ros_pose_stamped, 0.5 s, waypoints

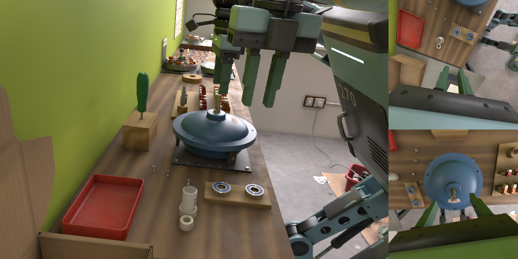R 439 -34 190, 0 0 -100, 16 -99 0, 75. L 400 268 258, 1 -1 -100, -99 -14 -1, 22. Base. Camera 484 689 387, 1 -91 -42, -99 -5 9
right_pose: {position: {x: 0.4395, y: -0.0342, z: 0.1901}, orientation: {x: -0.997, y: -0.081, z: 0.001, w: 0.002}}
right_gripper: {position: 0.0748}
left_pose: {position: {x: 0.3999, y: 0.2680, z: 0.2577}, orientation: {x: -0.755, y: 0.655, z: -0.008, w: 0.000}}
left_gripper: {position: 0.0220}
base: {forward: 0.0000, left: 0.0000, turn_left: 0.000}

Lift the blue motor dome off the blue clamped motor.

right_pose: {position: {x: 0.4401, y: -0.0349, z: 0.1139}, orientation: {x: -0.997, y: -0.081, z: 0.001, w: 0.002}}
left_pose: {position: {x: 0.4002, y: 0.2679, z: 0.2575}, orientation: {x: -0.756, y: 0.655, z: -0.007, w: 0.000}}
